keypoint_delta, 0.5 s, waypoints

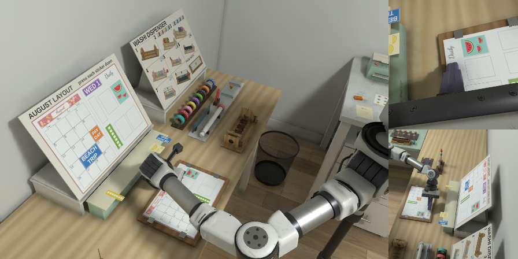R -13 876 784, 26 77 59, 91 0 -40, 0. Camera 908, 4 65 76, 100 -7 0

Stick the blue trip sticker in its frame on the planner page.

R529465509406500510498500515
